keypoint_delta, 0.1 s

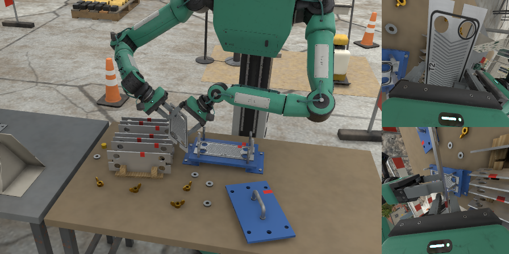R -68 790 1347, 71 71 0, -71 71 0, 20. L -33 812 1312, -70 71 0, -71 -70 -3, 99. Base. Camera 1879, 1 53 85, 100 -1 0

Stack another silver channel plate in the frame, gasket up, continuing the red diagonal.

R499500500504496500498502500 L500500500507506501493492500 B500500500
